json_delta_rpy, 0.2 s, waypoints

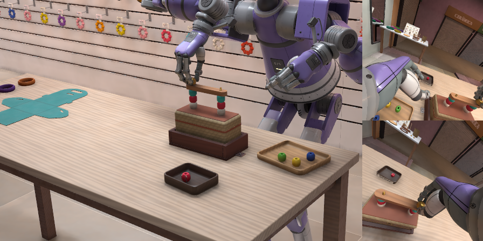R 540 7 205, 0 1 -100, 98 -22 0, 14, tips 14 32 124, 24 60 125, 6 62 125, -10 41 57. L 512 260 226, 30 -76 -57, -93 -37 0, 22, tips 15 -21 124, 15 -73 125, 6 -43 74, -10 -40 66. Base. Camera 1855 1078 736, -71 -61 -36, -63 77 -5

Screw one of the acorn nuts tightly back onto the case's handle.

{"right": {"position": {"x": 0.0, "y": 0.3, "z": 0.0}, "rotation": {"roll": -0.2, "pitch": -0.1, "yaw": -23.4}, "thumb": {"thumb_x": -0.2, "thumb_y": -0.8, "thumb_z": 0.0}, "index": {"index_x": 0.2, "index_y": 0.7, "index_z": 0.1}, "middle": {"middle_x": 0.0, "middle_y": 1.1, "middle_z": 0.0}, "ring": {"ring_x": 0.0, "ring_y": 0.5, "ring_z": -0.5}}, "left": {"position": {"x": -0.1, "y": 0.3, "z": 0.0}, "rotation": {"roll": 0.2, "pitch": 0.0, "yaw": -0.4}, "thumb": {"thumb_x": 0.3, "thumb_y": -0.1, "thumb_z": 0.0}, "index": {"index_x": 0.0, "index_y": 0.8, "index_z": -0.1}, "middle": {"middle_x": 0.0, "middle_y": -0.1, "middle_z": 0.2}, "ring": {"ring_x": 0.0, "ring_y": 0.2, "ring_z": -0.4}}, "base": {"forward": 0.1, "left": -0.3, "turn_left": 0.0}}
